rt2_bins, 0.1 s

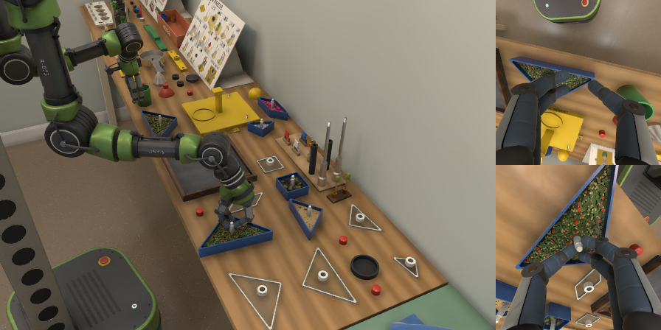R 364 -485 853, -5 9 -99, -52 85 11, 3, tips 0 -11 145, 12 13 147, -12 7 146. L 417 181 912, -3 -15 -99, 12 98 -15, 26, tips 0 22 145, 12 -21 147, -12 -21 147. Base. Camera -157 -1233 1774, 47 62 -62, 80 -60 0

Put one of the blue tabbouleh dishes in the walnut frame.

0 128 127 128 128 128 128 255 128 128 128 128 128 128 128 129 129 136 113 123 129 126 107 201 128 128 128 128 128 128 128 128 128 128 128 128
